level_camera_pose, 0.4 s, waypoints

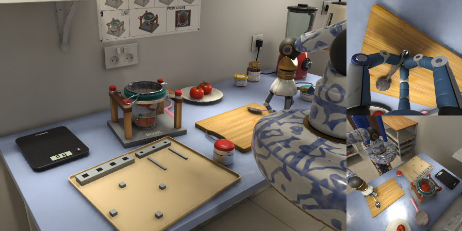R 398 482 1062, 0 100 0, -80 0 -60, 8, tips 0 -17 133, 5 5 131, -10 6 130. Base. Camera 526, 1 42 91, 100 -1 0
R600621515500600500420500440008t500500500i500500500m500500500 B500500500

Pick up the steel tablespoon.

R600619515500600500420500439000t500503498i499497498m501499499
